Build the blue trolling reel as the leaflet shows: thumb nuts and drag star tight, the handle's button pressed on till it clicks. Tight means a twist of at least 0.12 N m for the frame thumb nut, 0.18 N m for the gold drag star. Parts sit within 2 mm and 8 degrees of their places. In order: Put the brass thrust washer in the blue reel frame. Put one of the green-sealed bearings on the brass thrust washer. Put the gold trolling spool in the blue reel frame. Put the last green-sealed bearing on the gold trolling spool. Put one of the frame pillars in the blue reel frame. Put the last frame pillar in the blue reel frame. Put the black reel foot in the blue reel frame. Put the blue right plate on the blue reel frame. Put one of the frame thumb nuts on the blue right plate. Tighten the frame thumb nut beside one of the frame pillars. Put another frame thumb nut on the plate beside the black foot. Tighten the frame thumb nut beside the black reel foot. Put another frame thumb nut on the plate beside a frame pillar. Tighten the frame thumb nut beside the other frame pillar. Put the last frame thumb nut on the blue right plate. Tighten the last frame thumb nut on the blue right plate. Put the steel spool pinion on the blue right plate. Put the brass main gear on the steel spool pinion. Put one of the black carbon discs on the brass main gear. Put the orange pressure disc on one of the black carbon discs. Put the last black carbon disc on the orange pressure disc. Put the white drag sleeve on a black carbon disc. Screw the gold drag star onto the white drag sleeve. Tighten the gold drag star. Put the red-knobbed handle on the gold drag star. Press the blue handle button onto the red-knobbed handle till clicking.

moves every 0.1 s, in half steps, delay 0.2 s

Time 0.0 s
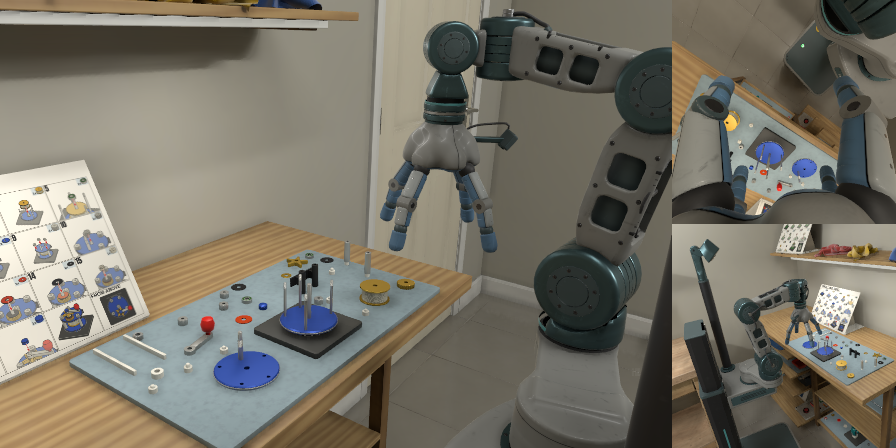C518 R539567464500600500431500428160t500407658i593500658m500593658r407500658e597511428

hold
B505500506
B516500521
B528501538
B534502547
B531501542
B519501524
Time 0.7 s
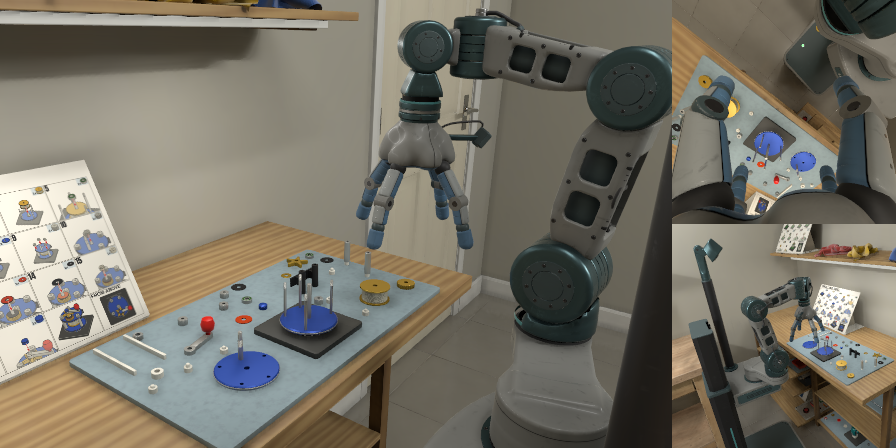C518 R524567466500600500438500421160t500407658i593500658m500593658r407500658e586511436

hold
hold
hold
hold
hold
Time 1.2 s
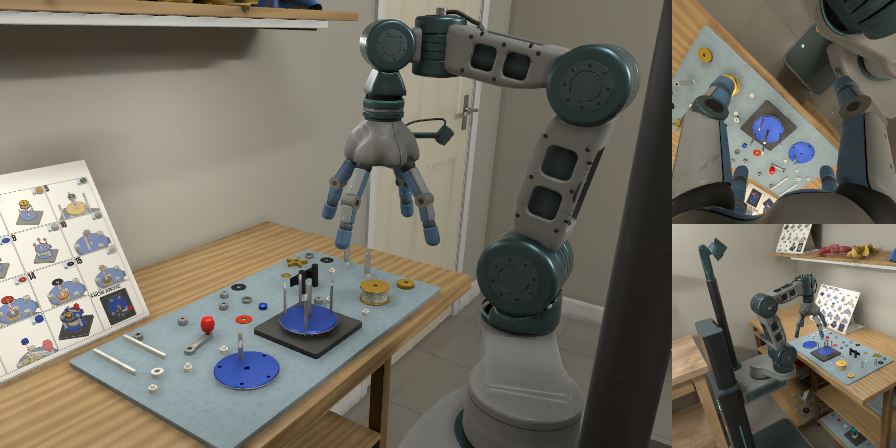C518 R517567467500600500442500419160t500407658i593500658m500593658r407500658e580511439

hold
Ri502500499r498500499
Ri510500495r490500495
Ri519500490r481500490
Ri519500490r481500490
Ri520500487r480500487
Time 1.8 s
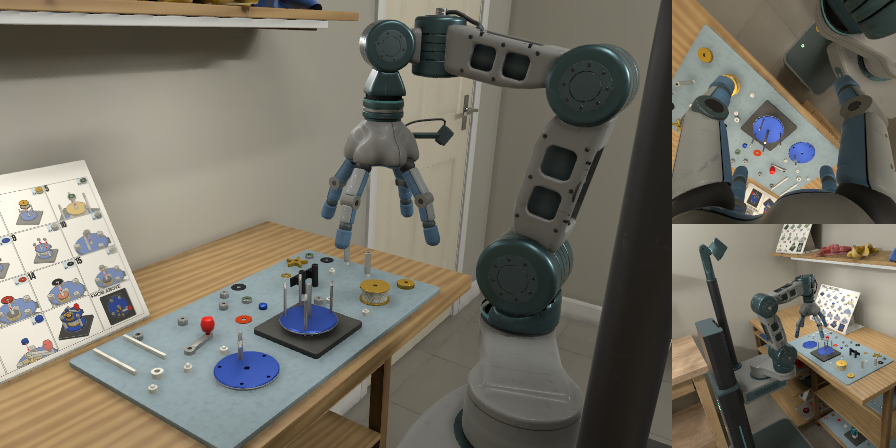C518 R517567467500600500442500419160t500407658i598500655m500593658r402500655e580511439

Ri514500490r486500490
hold
Ri506500495r494500495
hold
hold
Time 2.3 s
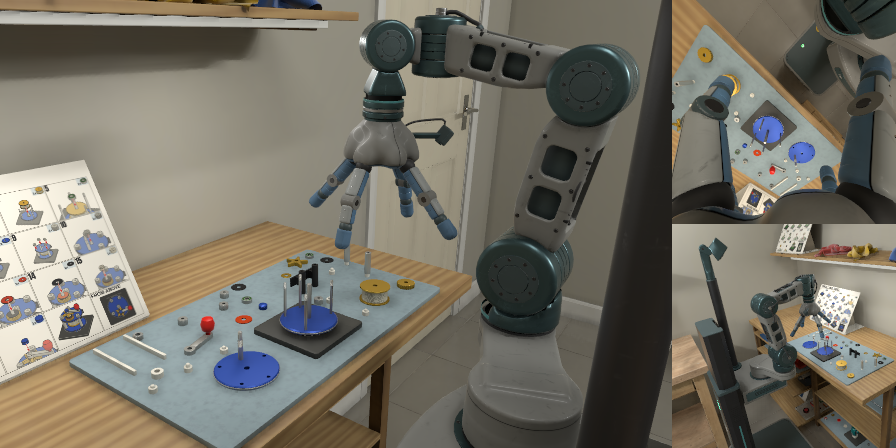C518 R517567467500600500442500419160t500407658i621500641m500593658r379500641e580511439

Re509500502
hold
Re515500503
hold
Re513502502
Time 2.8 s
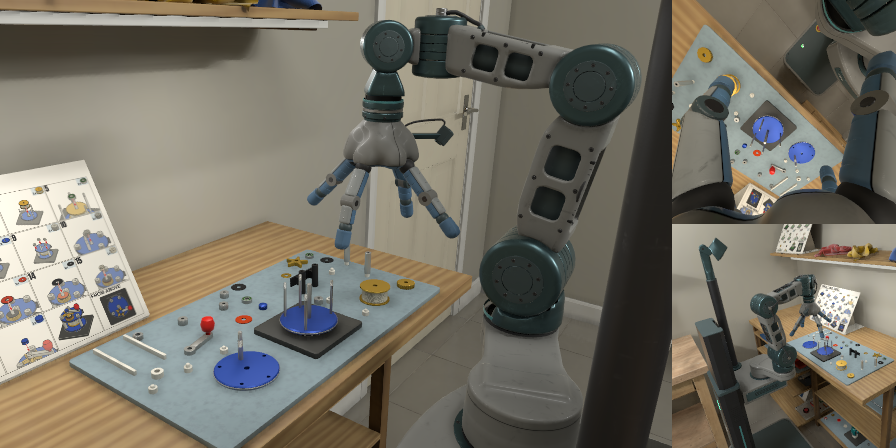C518 R517567467500600500442500419160t500407658i624500639m500593658r376500639e581511440

R499494502
R496476505500502500500
R492464514500506500500t500507500m500493500
R480484530500514500500t500512500m500488500
R469512546500520500500t500511500
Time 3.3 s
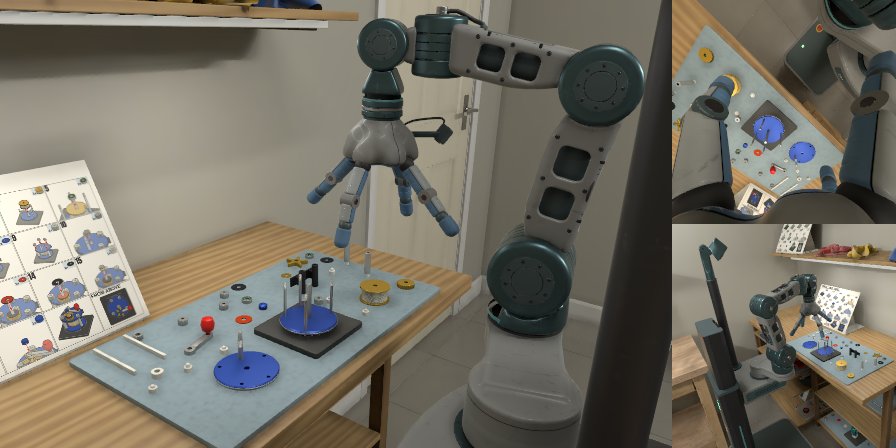C518 R517566467500600500441500419160t500407658i624500639m500593658r376500639e583511441

R465528554500524500500t500511499m500489499
R467530555500524500500t500511500m500489500
R467532555502524501500t500511500m500489500
R467532555502524501500t500512500m500488500
R468532554502524501500t500512500m500489500
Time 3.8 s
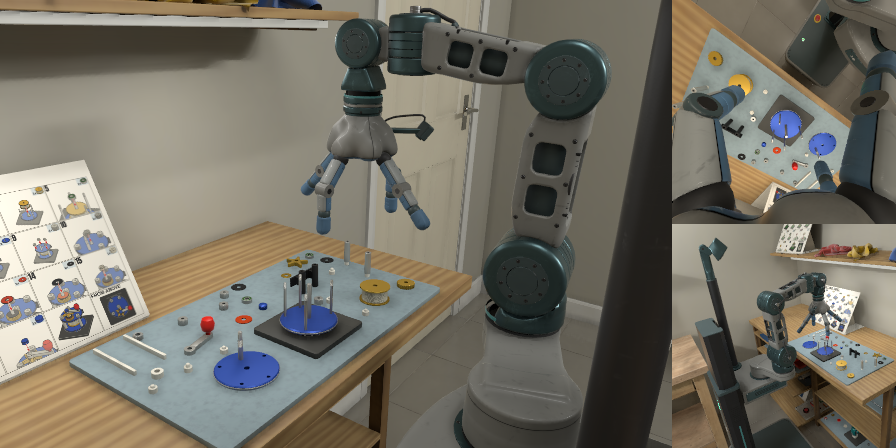C518 R509568480501600499427500432131t500426658i624500639m500576658r376500639e570510446

R467534552502524501500t500511500m500489500
R465534554502524501500t500512500m500489500
R465532554502524501500t500512500m500489500
R465532554502524501500t500512500m500488500
R467532552502522501500t500512500m500488500
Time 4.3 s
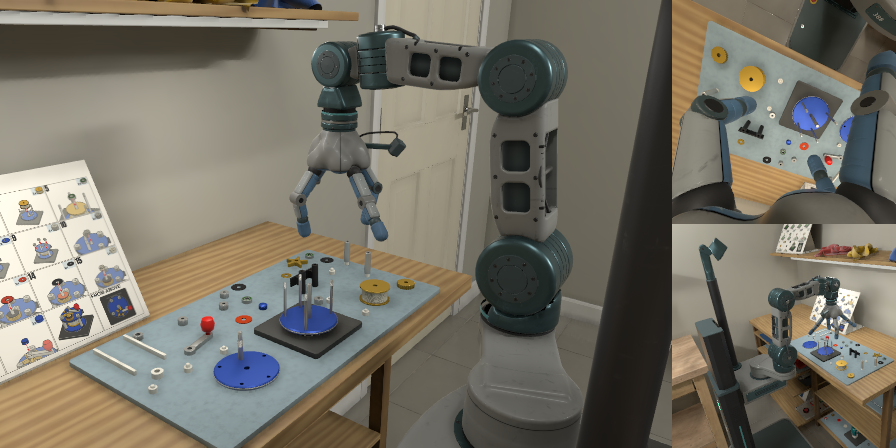C518 R501576493501600500415500447101t500441658i624500639m500562658r376500639e560511452

R467532552502522501500t500512500m500488500
R467532552502524501500t500512500m500488500e459522539
R467532555502524501500t500513500m500487500
R468532554502524501500t500513500m500487500
R467532552502522501500t500513500m500487500
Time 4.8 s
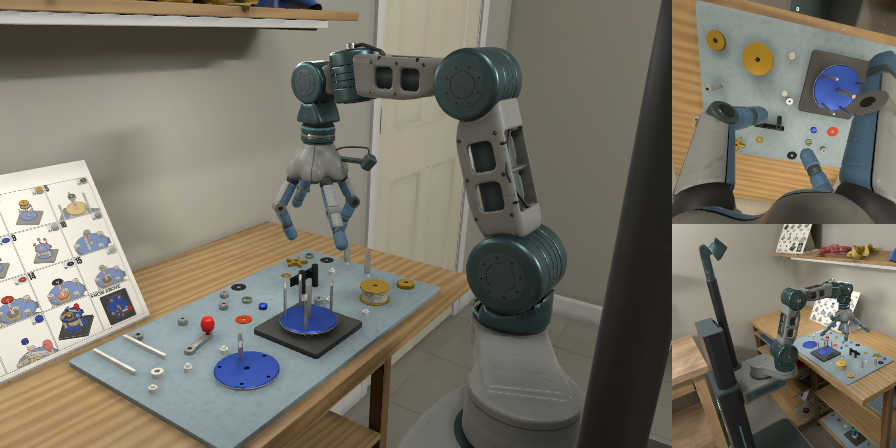C518 R492585507500600500406500467066t500460658i624500639m500545658r376500639e548514462

R467534552500522500500t500506500m500487500
R468536554500522500500t500502499m500497499
R468538551502522501500t500508497i499500501m500488496r501500501
R467540548502522501500t500501499i500500499m500498499r500500499
R472542544502520501500t500507498i499500501m500488496r501500501
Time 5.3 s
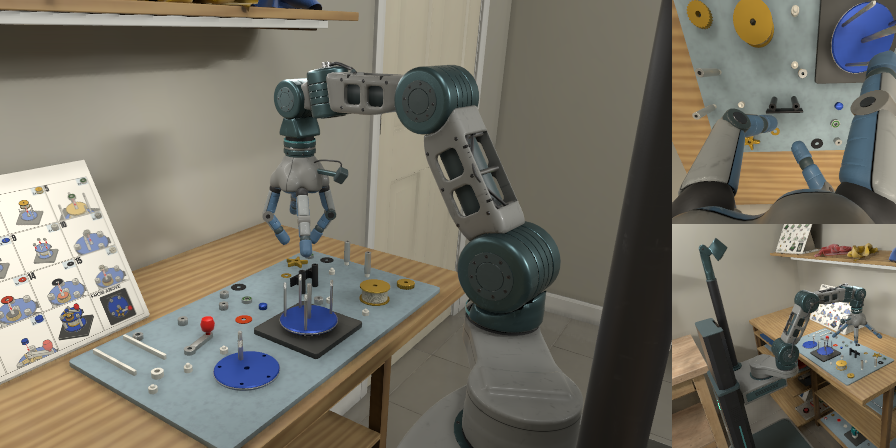C518 R484594521501600499401500487034t500475658i624500639m500527658r376500639e536521473

R480548535502514501500t500510495i496500504m500482492r504500504
R486548522503510500500t500514493i493500506m500478489r507500506
R493540510t500495502i501500499m500506503r499500499
R496528502t500489505m500514507
Rt500488506
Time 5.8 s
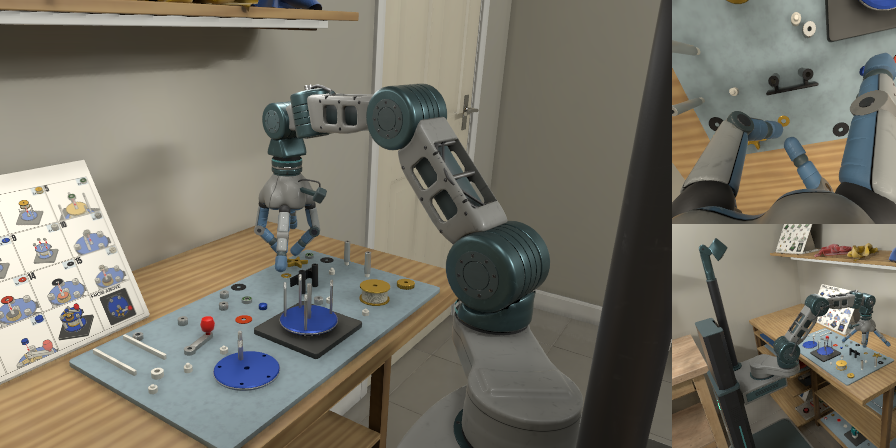C518 R477605531500600499400500503003t500487652i620500642m500510650r380500642e527529481

R501502498
Rt500499501
R500500500i501500499r499500499
hold
hold
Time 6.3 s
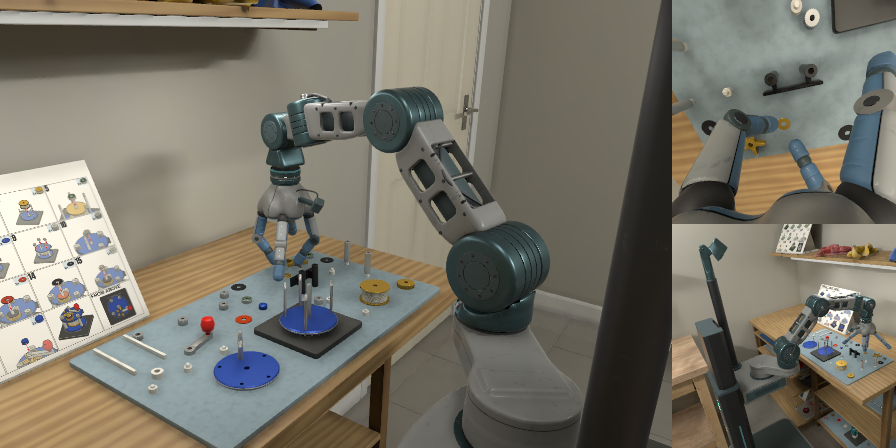C518 R477609531500600500400500503028t500476658i624500638m500523657r376500638e526530481

R500502500
R500518500499500502500
R500532500
R500534503
R500526500
hold
R500506500
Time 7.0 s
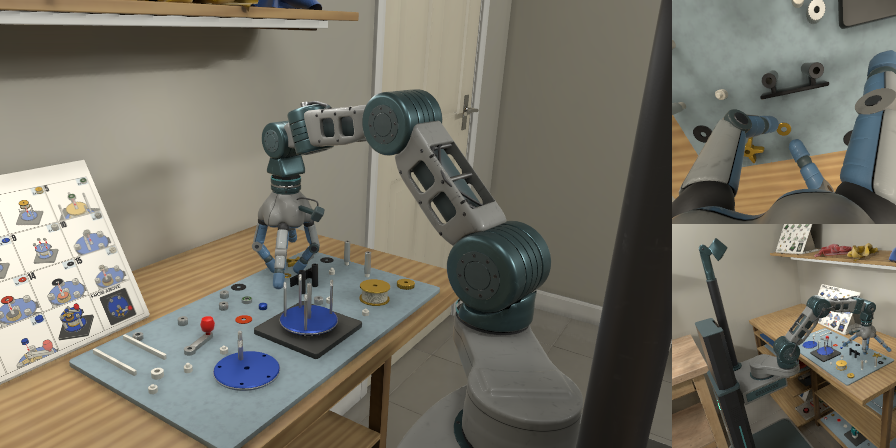C518 R477614531500600500400500503028t500477658i624500638m500523657r376500638e526531482

hold
hold
Rt500499501
Rt500498501m500501501
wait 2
R500504500
R500502500t500504501m500496501
Rt500504500m500496500
Rt500505500m500495500
Rt500507499m500494499
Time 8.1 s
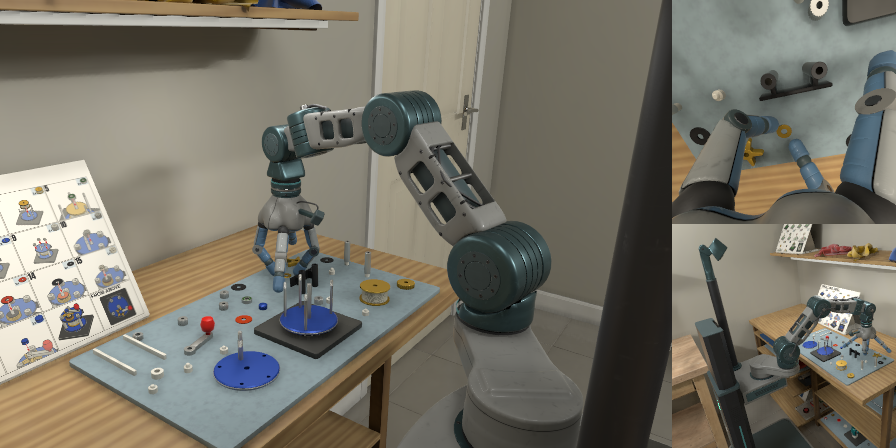C518 R477615531500600500400500503026t500477658i624500638m500523658r376500638e526531482

Rm500495500
Rt500507499m500495500
Rt500506500m500495500
R498502499t500505500m500495500
Rt500505500m500495500
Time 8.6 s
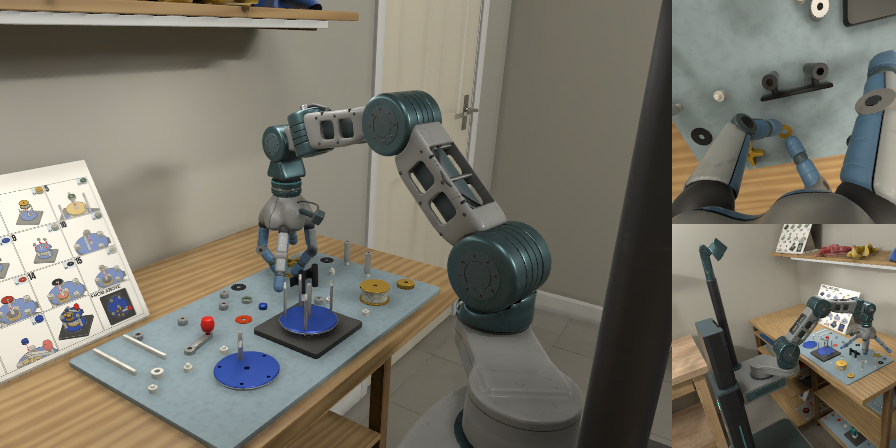C518 R477615532500600500400500503012t500484658i624500638m500515657r376500638e526531482

Rt500506499m500495500
Rt500507499m500495500
Rt500503498m500497498
Rt500506496i497500503m500491495r503500503
Rt500510494i493500506m500486491r507500506
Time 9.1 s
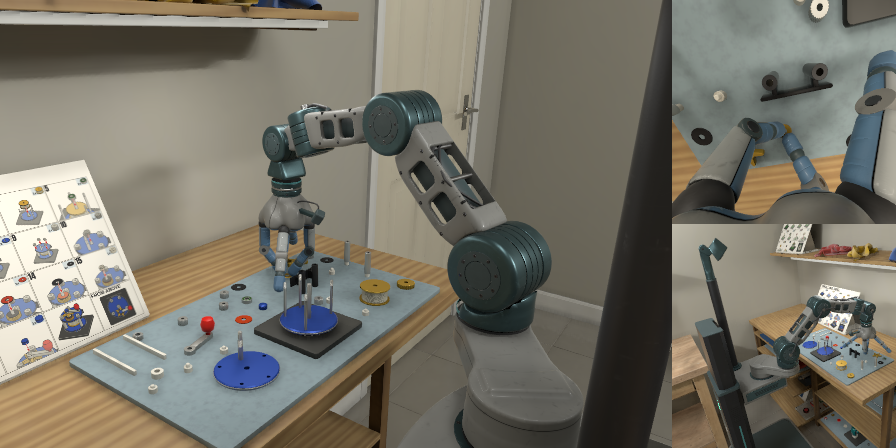C518 R477615531500600500400500503002t500489659i624500638m500510658r376500638e526531482

Rt500511493m500484490
Ri493500505r507500505
R498500499i493500505r507500505
R498496499t500512494i493500505r507500505
R500490500i493500505r507500505
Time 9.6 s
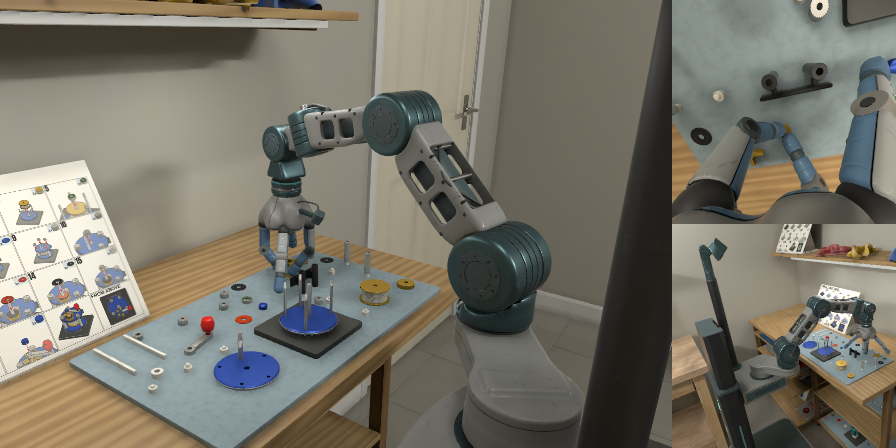C518 R477615531500600500400500503002t500488658i617500644m500510658r383500644e526531482

R500484500i493500505r507500505
R501478498i493500505r507500505
R501472496i493500504r507500504
R503462485i494500504r507500504
R508450469e522478477
